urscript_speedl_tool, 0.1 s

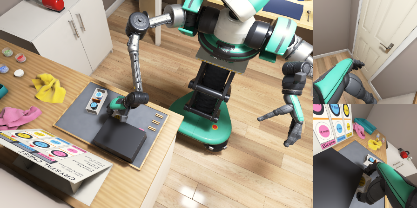R -185 912 498, -7 100 -4, -91 -5 41, 53, tips 15 12 124, 23 80 125, 6 80 125, -10 43 56, -22 42 51. L 408 682 314, -63 65 -42, -66 -17 73, 96, tips 15 12 123, 21 -106 124, 4 -106 125, -13 -107 122, -28 -104 102. Base. Camera 976, 0 85 53, 100 0 0

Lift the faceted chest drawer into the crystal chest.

speedl(in_tool([0.000, 0.000, 0.000, 0.00, 0.00, 0.00]), a=5) # right
rq_move(111) # right
set_thumb([0.000, -0.032, -0.001]) # right
set_index([0.001, 0.017, 0.000]) # right
set_middle([0.000, 0.017, 0.001]) # right
set_ring([0.000, 0.000, 0.000]) # right
set_little([0.000, 0.000, 0.000]) # right
speedl(in_tool([0.000, 0.000, 0.000, 0.00, 0.00, 0.00]), a=5) # left
rq_move(0) # left
set_thumb([0.000, 0.000, 0.000]) # left
set_index([0.000, 0.000, 0.000]) # left
set_middle([0.000, 0.000, 0.000]) # left
set_ring([0.000, 0.000, 0.000]) # left
set_little([0.000, 0.000, 0.000]) # left
set_base([0.000, 0.000, 0.00])
